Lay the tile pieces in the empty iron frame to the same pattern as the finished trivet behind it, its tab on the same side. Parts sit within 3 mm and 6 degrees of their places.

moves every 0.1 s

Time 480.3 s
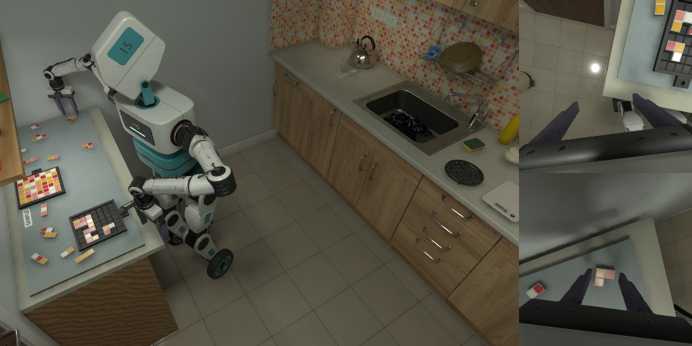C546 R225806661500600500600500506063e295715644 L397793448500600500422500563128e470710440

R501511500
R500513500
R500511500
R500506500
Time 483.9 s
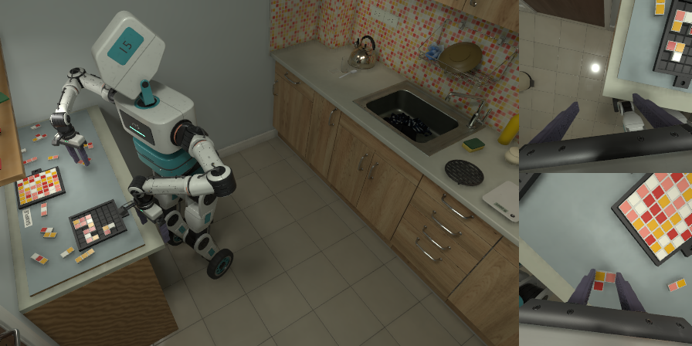C546 R285801550500600501403500524048e278727628 L397793448500600500422500563128e470710440

R532500441499458500500e471540433
R532500441499458500500e478534428
R532500441500457500500e485527425
R532500442500457500500e493520425
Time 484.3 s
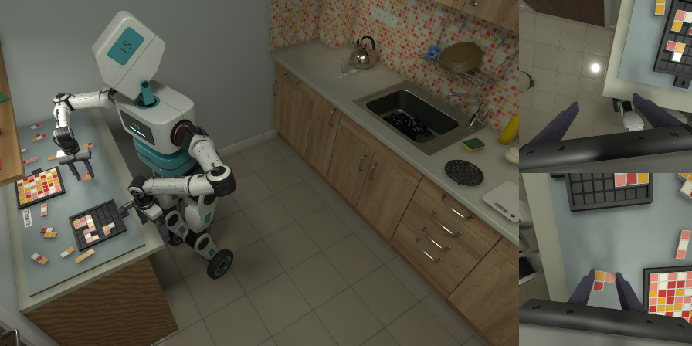C546 R298801524500600501408500460048e268742596 L397793448500600500422500563128e470710440

R532500442499458500500
R532500442499458499500
R532500441499457499500
R533500441499457500500
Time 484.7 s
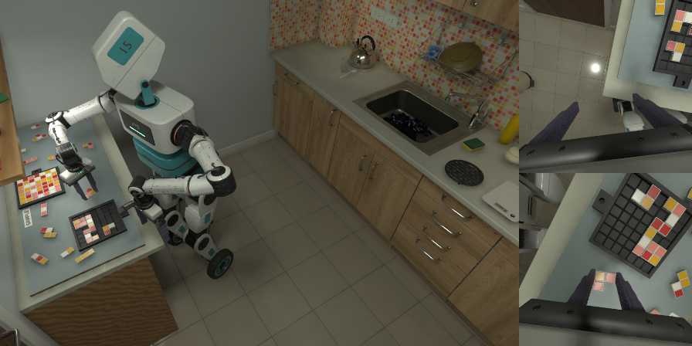C546 R310801502500600501444501417048e271747565 L397793448500600500422500563128e470710440

R533500442499457500500
R532500442499457499500
R532500441498457499500
R531500442498458499500
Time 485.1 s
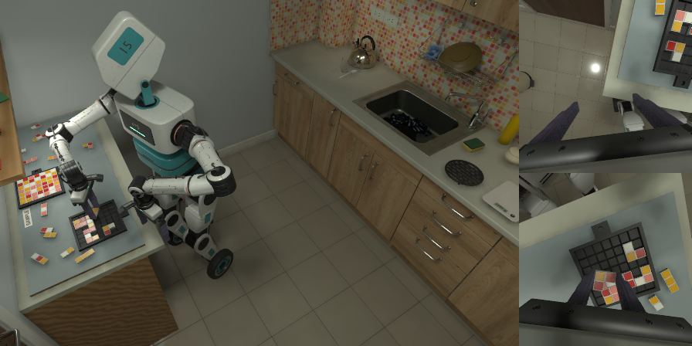C546 R325801474500600501514501401048e283744538 L397793448500600500422500563128e470710440

R528501448498462500500
R523503457498469500500
R515506472498480500500
R508508485499489499500
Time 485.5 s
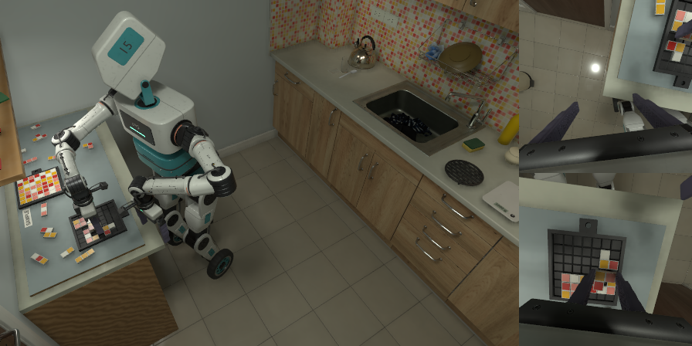C546 R334803458499600501552501414048e297741523 L397793448500600500422500563128e470710440

R502507494499495499500
R500505498
hold
hold
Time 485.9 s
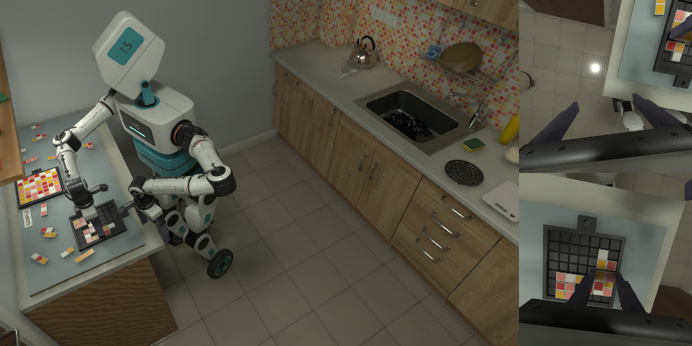C546 R334805457500600500554500416048e298742523 L397793448500600500422500563128e470710440

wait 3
R500503499
R499507499
R500509500
R500508500
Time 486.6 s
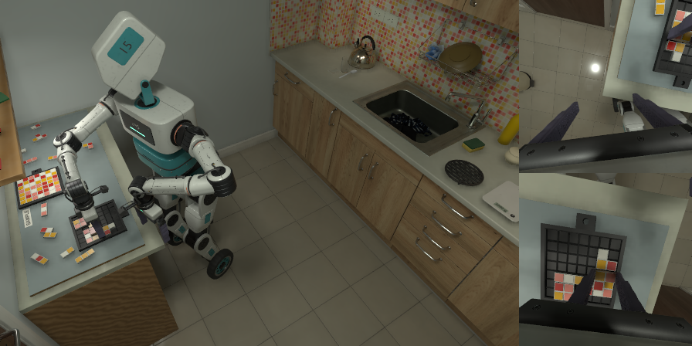C546 R334807457500600500554500416048e299743523 L397793448500600500422500563128e470710440

R500507500
R500506500500500500510
R500504500500500500509
hold
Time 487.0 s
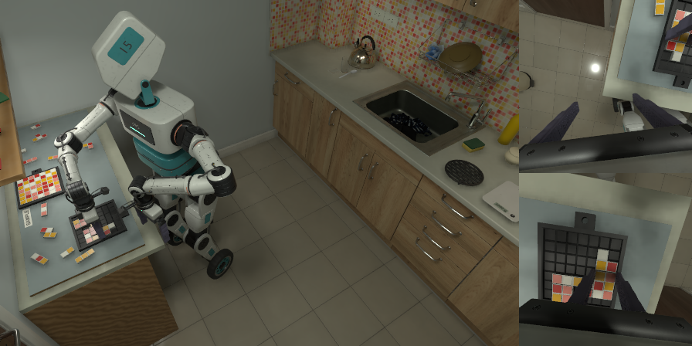C546 R334809457500600500554500416048e299744523 L397793448500600500422500563128e470710440

hold
hold
hold
hold
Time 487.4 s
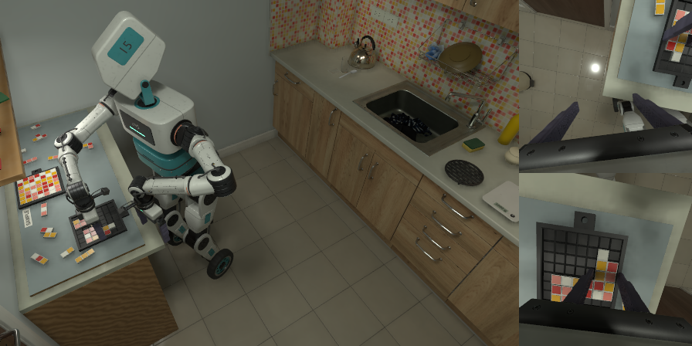C546 R334810457500600500554500416057e299744523 L397793448500600500422500563128e470710440

hold
R500495500
R499490500
R492486500500503500500
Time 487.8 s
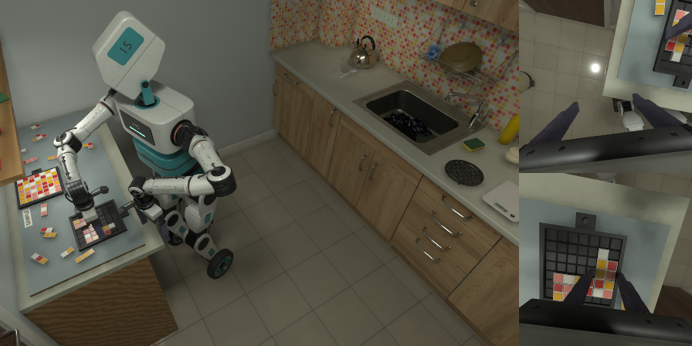C546 R334807457500600500553500416057e299743523 L397793448500600500422500563128e470710440

R482486500500506500506e491489503
R466490500500510500500
R451495500500514500500
R441498501500516500500
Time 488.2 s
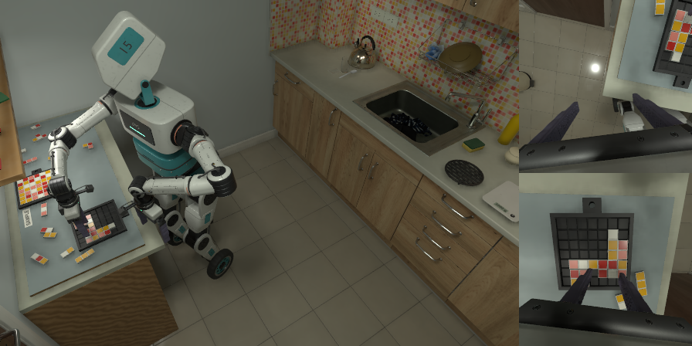C546 R320803457500600500541500409063e293740527 L397793448500600500422500563128e470710440

R436499501500518500500
R434500500500519500500
R435500500500518500500
R442502500500516500500
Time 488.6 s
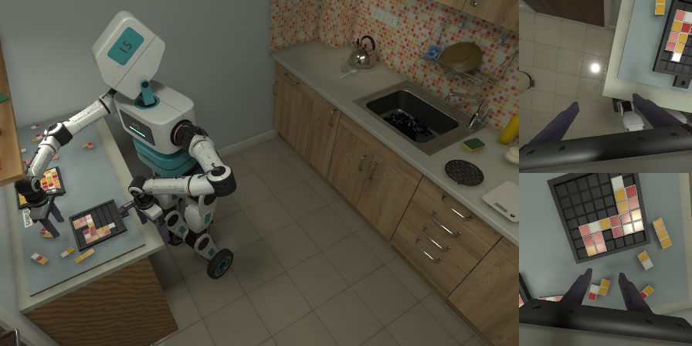C546 R288803458501600500511500401063e287739532 L397793448500600500422500563128e470710440

R452503500500514501500
R469506500500509501500
R484508500500505501500
R493507500
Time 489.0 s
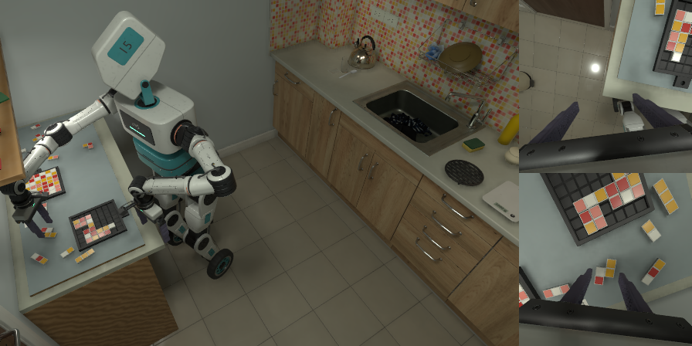C546 R276806458501600500499500400063e287738532 L397793448500600500422500563128e470710440

R498505500
hold
hold
hold
hold
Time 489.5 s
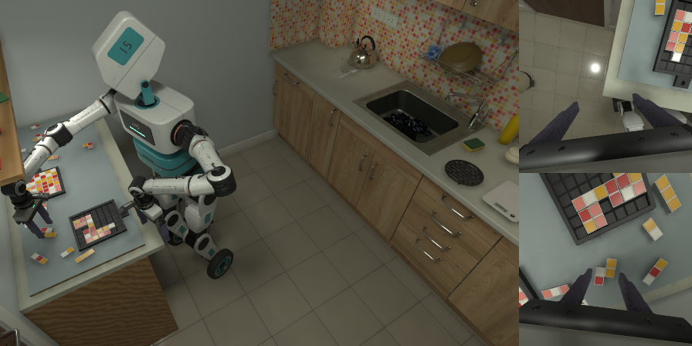C546 R276807458500600500499500400063e287739532 L397793448500600500422500563128e470710440

R501505500
R502510501500499500500
R502512501
R500511500
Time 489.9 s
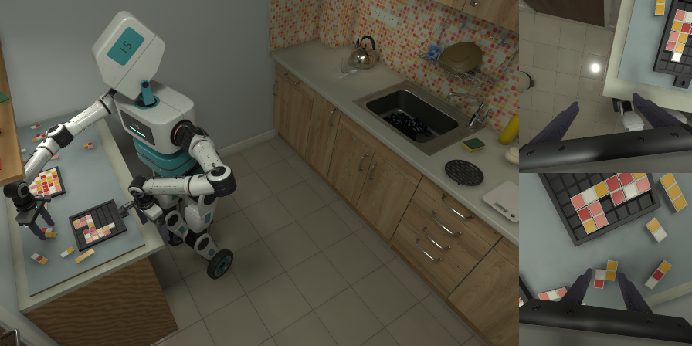C546 R277811458500600500500500400063e287741532 L397793448500600500422500563128e470710440

hold
R500502500
hold
R500500500500500500476
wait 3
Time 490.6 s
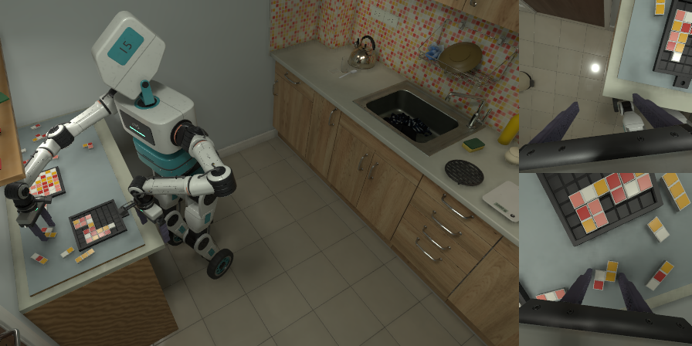C546 R277812458500600500500500400063e288741532 L397793448500600500422500563128e470710440

hold
hold
hold
hold
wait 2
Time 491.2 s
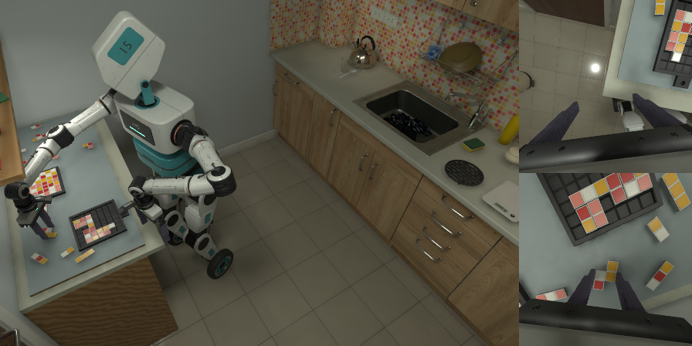C546 R277812458500600500500500400048e288741532 L397793448500600500422500563128e470710440

R500492500
R501484500500501500500e496490502
R507478502500504500500
R517478506500509500500
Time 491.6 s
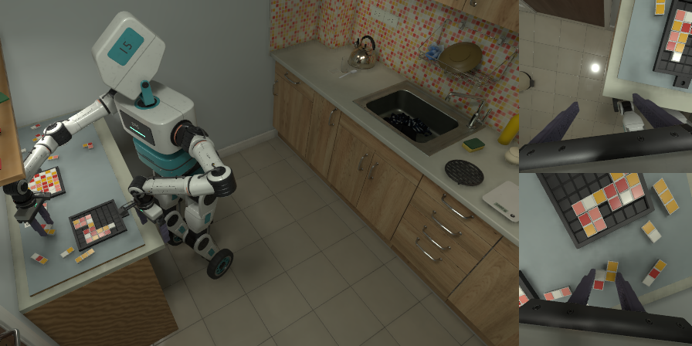C546 R278806458500600500497500400048e286738533 L397793448500600500422500563128e470710440

R534483510500517500500
R548491515500524499500
R558497518501529499500
R562499519501532499500
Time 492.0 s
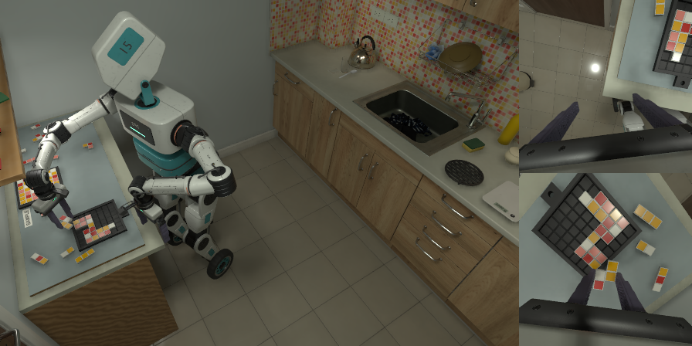C546 R300801465500600500459499409048e283741538 L397793448500600500422500563128e470710440

R564501520501533499500e505511498
R563501520501533499500
R558502518501529499500
R549504514500524499500
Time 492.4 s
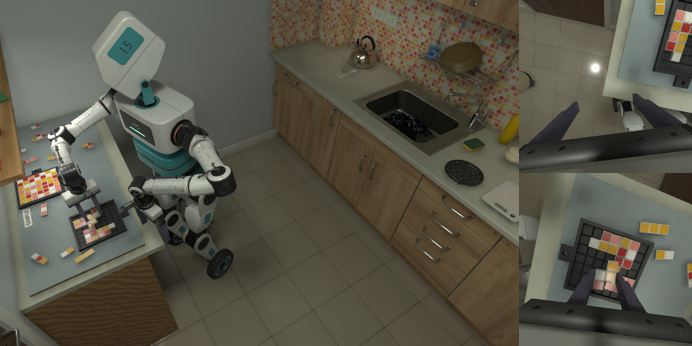C546 R326801473500600500423499436048e286746536 L397793448500600500422500563128e470710440

R532506509500517499500
R517508505501509499500
R507507502501504500500
R502505500
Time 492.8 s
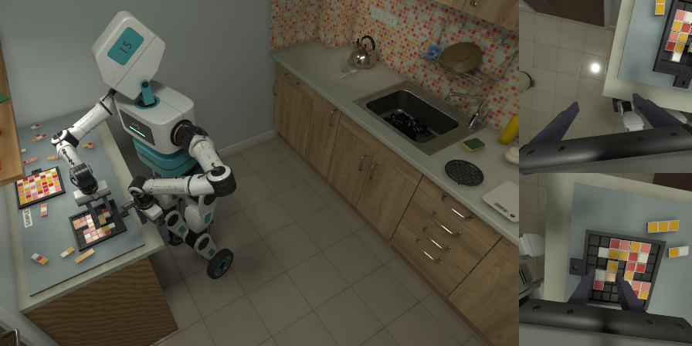C546 R333804475500600500415500447048e289750534 L397793448500600500422500563128e470710440

R500502500
hold
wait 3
R500503500
R500507499500499500500
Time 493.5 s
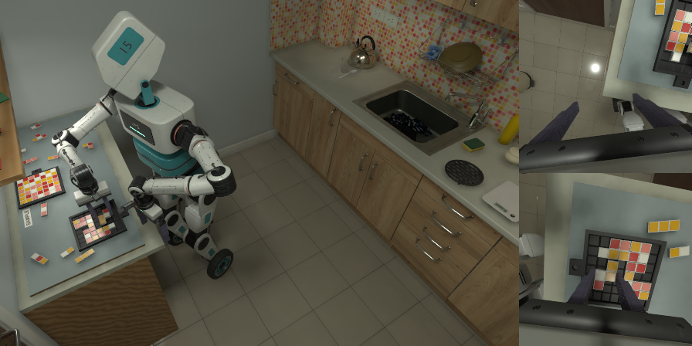C546 R333805475500600500416500446048e289750534 L397793448500600500422500563128e470710440

R500509499
R500508500
R500507501
R500506500500500500510
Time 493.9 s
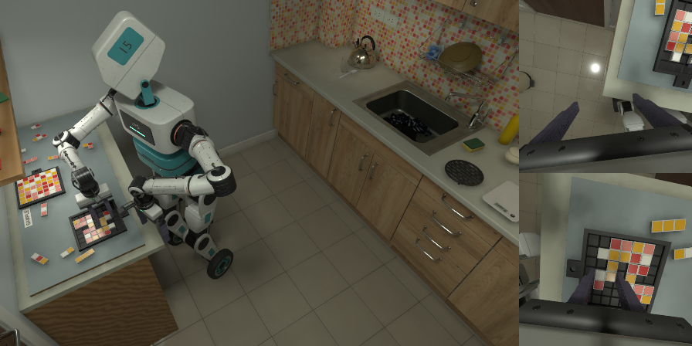C546 R333809475500600500416500446048e289752535 L397793448500600500422500563128e470710440

R500504500500500500509
hold
hold
hold
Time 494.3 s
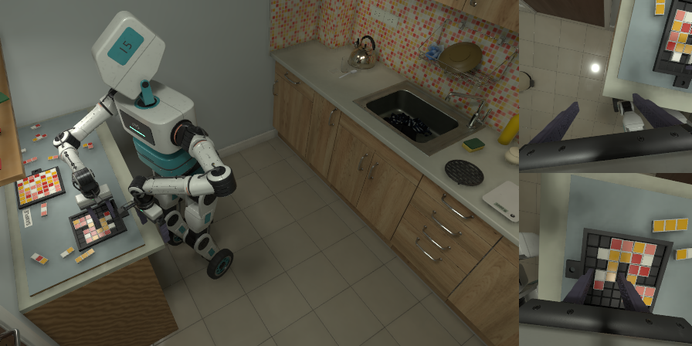C546 R333810475500600500416500446057e290752535 L397793448500600500422500563128e470710440

hold
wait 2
R500495500
R499490501
R495486505
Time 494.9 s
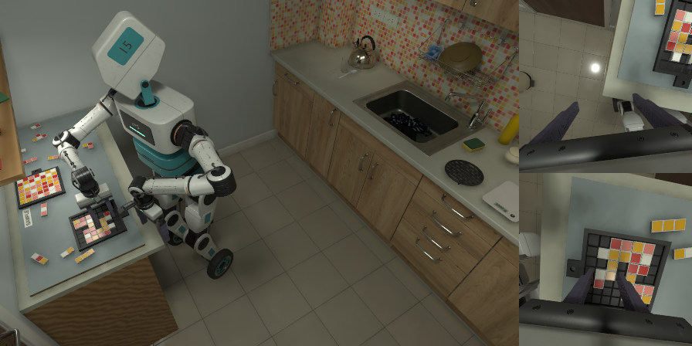C546 R333808475500600500416500446057e289751535 L397793448500600500422500563128e470710440

R488486513500500500506
R477490525500501500500e477493524
R468494536e467486538
R462497545500501499500e465487550
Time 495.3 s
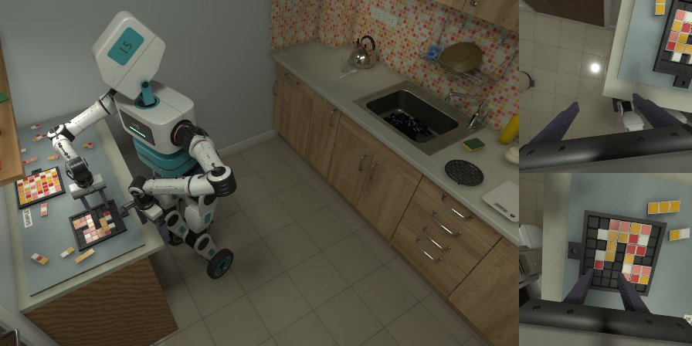C546 R324803485500600500416499446063e280748545 L397793448500600500422500563128e470710440

R459499549501502499500e469492557
R459501551501502500500
R460501552
R462500553501501500500
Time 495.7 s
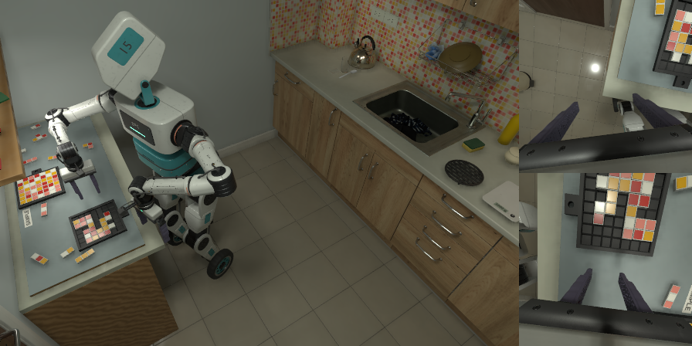C546 R306803507500600499414500448063e269744572 L397793448500600500422500563128e470710440

R464500553501502500500
R466501555
R468500556500501500500
R470500558501502500500
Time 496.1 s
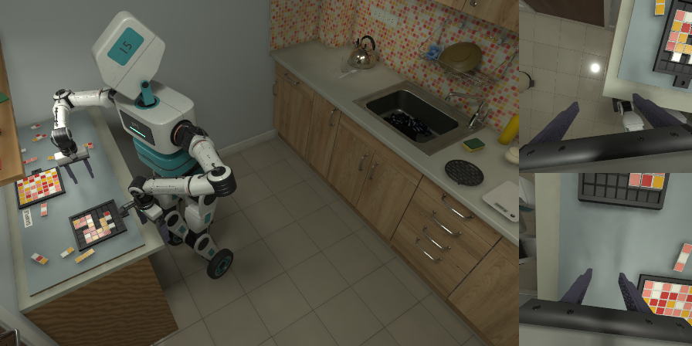C546 R291803531500600499413500450063e269738603 L397793448500600500422500563128e470710440

R472500558501502500500
R474500559
R476500561501502500500
R478500562
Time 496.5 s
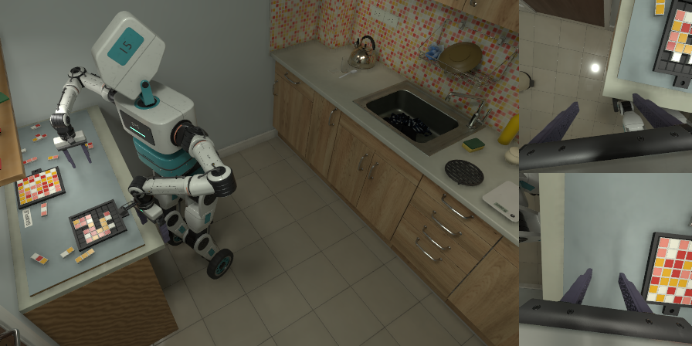C546 R281803554500600499412500452063e281724632 L397793448500600500422500563128e470710440

R480500562
R482500563500502500500
R483500563e547471529
R485501556e540480522
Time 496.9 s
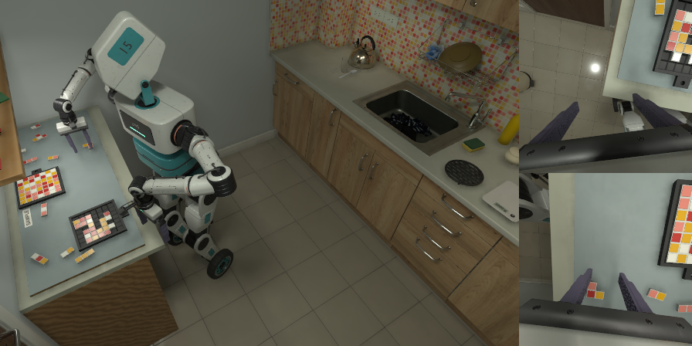C546 R273803581501600499411500454063e302709648 L397793448500600500422500563128e470710440

R488503546501501501500
R492506531
R496508517
R499507506
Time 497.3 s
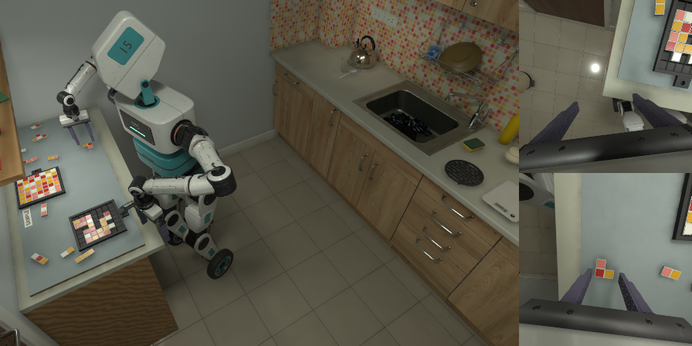C546 R269806599500600500411500455063e310704652 L397793448500600500422500563128e470710440

R499504501
R500502500
hold
hold
hold
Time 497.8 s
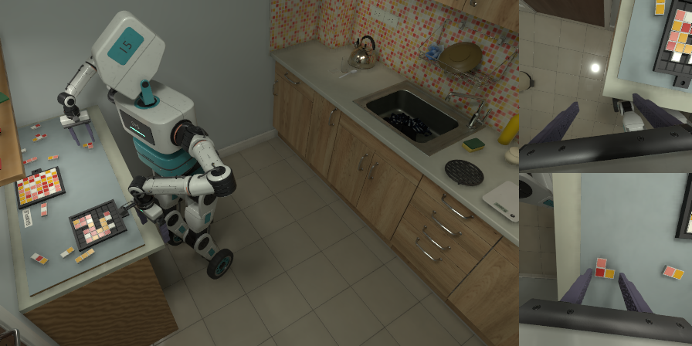C546 R269807599500600500411500455063e310705652 L397793448500600500422500563128e470710440

R500505501
R501510502
R500512501
R500510500
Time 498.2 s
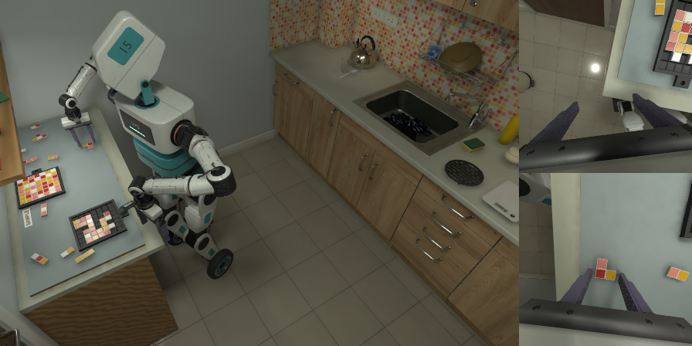C546 R269810600500600500411500455063e309705651 L397793448500600500422500563128e470710440

R500506500500501500500
hold
hold
R500499500500500500476
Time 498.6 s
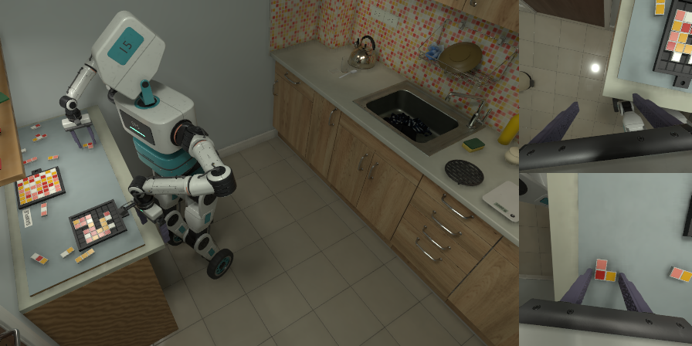C546 R269812600500600500410500456063e308705651 L397793448500600500422500563128e470710440

hold
R500500500
hold
hold
hold
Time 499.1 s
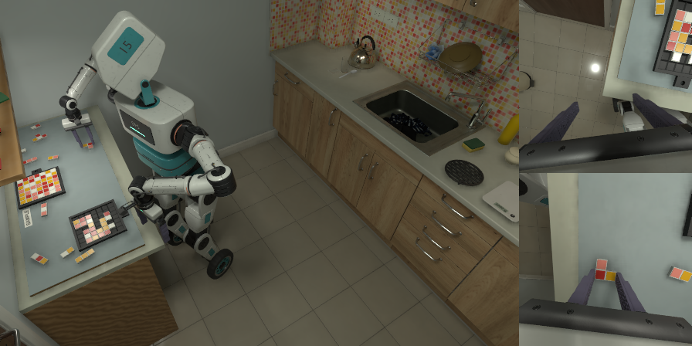C546 R269812600500600500410500456048e308705651 L397793448500600500422500563128e470710440

R500493500
R500485499
R502479492
R505478483500499500500
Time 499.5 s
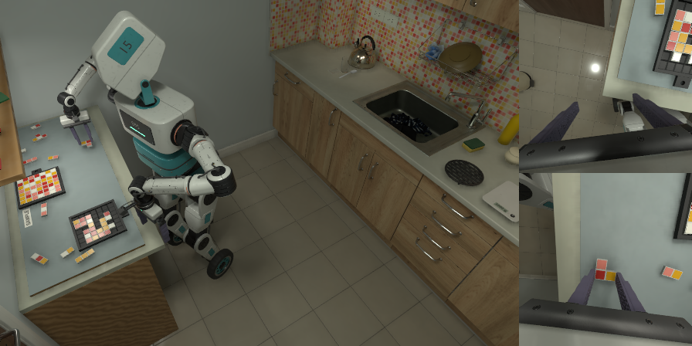C546 R270805597500600500410500456048e310704652 L397793448500600500422500563128e470710440

R509484467e486510495
R513491452500499499500
R515496442500498500500
R518500438
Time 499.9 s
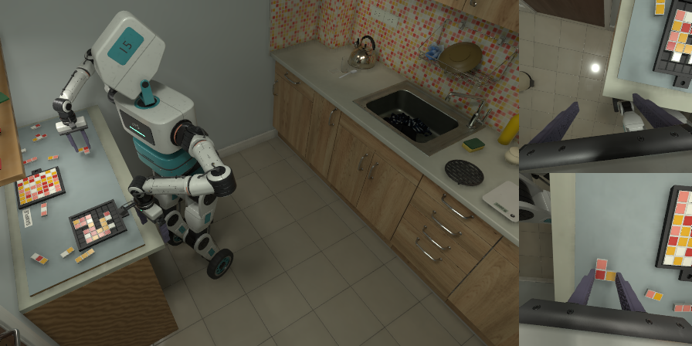C546 R275801576500600501411500454048e298711646 L397793448500600500422500563128e470710440

R521501437499499500500
R523500438499498499500
R525500439
R527500440499499500500
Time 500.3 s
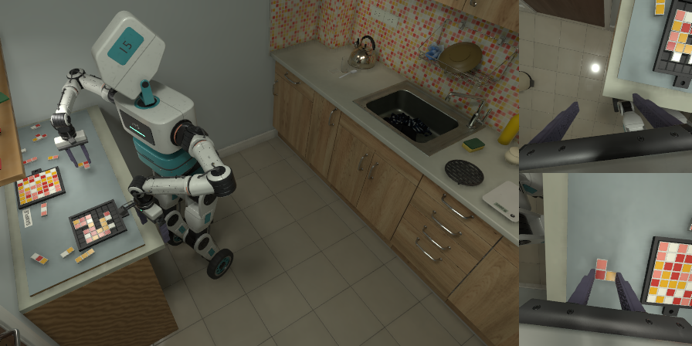C546 R285801549500600500412500452048e278727627 L397793448500600500422500563128e470710440

R530500441499498500500e471535434
R532500443500498500500
R535499445500498500500
R539500446
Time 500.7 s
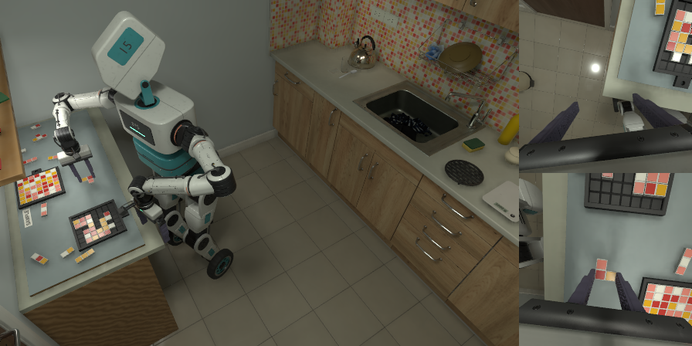C546 R299801524500600501414500450048e268741595 L397793448500600500422500563128e470710440

R541500448499498500500
R543500450
R545500450499498500500e515504431
R545500452e518493435
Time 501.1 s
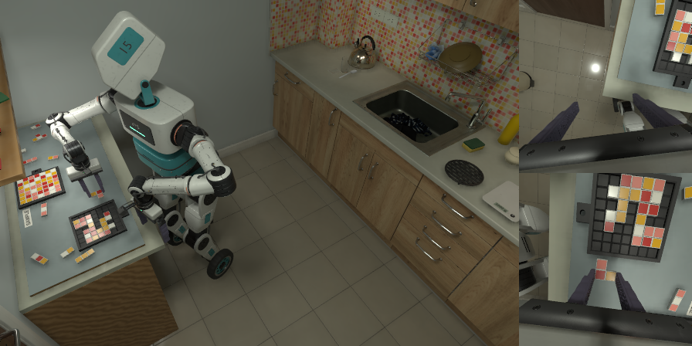C546 R318801502499600501415500448048e271747563 L397793448500600500422500563128e470710440

R541501458499498499500e520495447
R535503465e522501458
R523506477e516503474
R512507488
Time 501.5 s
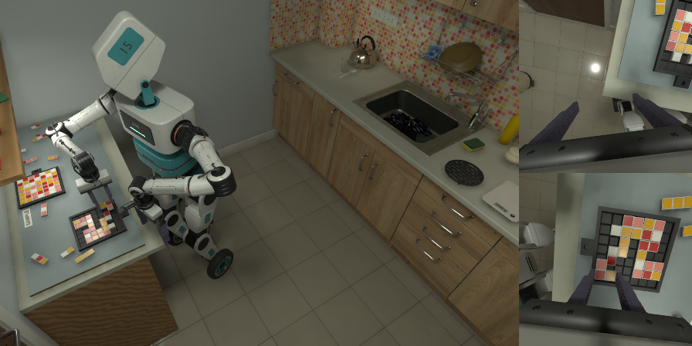C546 R331803489500600501415500447048e280746544 L397793448500600500422500563128e470710440

R505506496
R502505499
hold
hold
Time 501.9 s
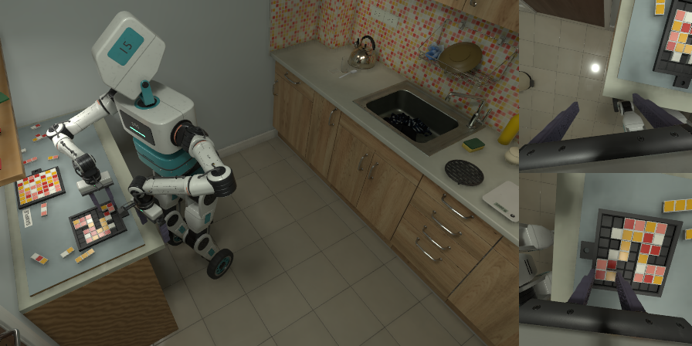C546 R332805488501600500416500447048e281747543 L397793448500600500422500563128e470710440

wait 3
R499503501
R499506501
R500508501
R500508500
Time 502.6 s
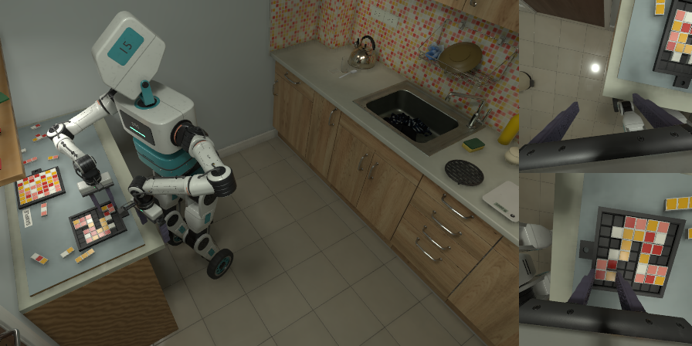C546 R331807489500600500416500446048e281749544 L397793448500600500422500563128e470710440

R500507500
R500506500500500500510
R500503500500500500509
hold
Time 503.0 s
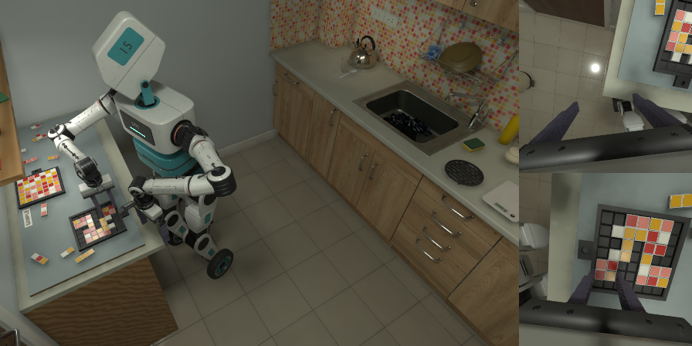C546 R331809489500600500415500447048e281750544 L397793448500600500422500563128e470710440

hold
hold
R500500500
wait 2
R500493500
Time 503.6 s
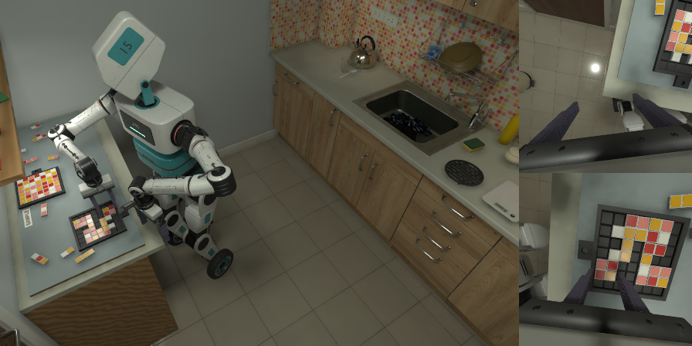C546 R331809489500600500416500447057e281750544 L397793448500600500422500563128e470710440

R500485500
R500476500
R500471500
R500473500e497479495
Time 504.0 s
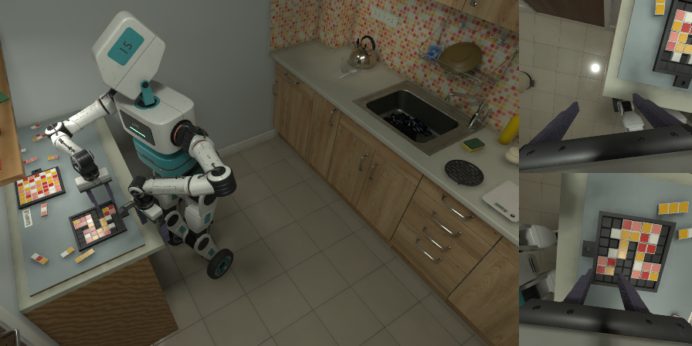C546 R331800489501600500415500447057e280745543 L397793448500600500422500563128e470710440

R500479500e496476496
R500486500e498483497
R500493500
hold
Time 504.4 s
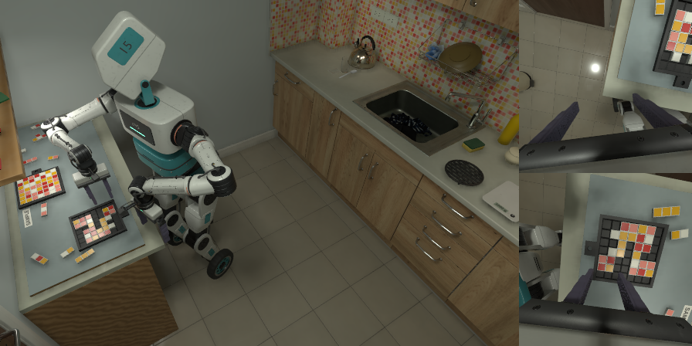C546 R331793489500600500416500447057e279738542 L397793448500600500422500563128e470710440

hold
R500500500
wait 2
B500500504
B500500512
B500500521
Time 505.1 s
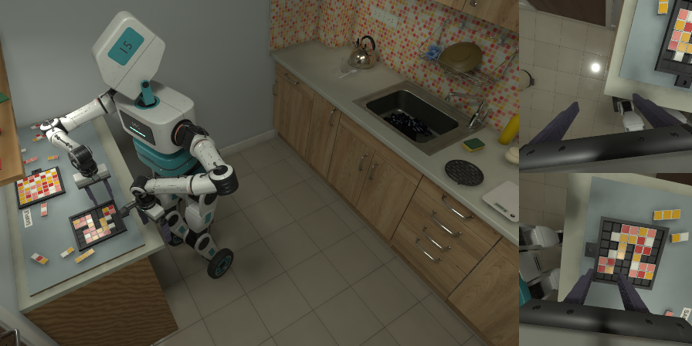C546 R333793487501600500417500445057e279738540 L399793448500600500421500561128e472710441

L501500500 B500500529
B500500537
B500500545
B500500552
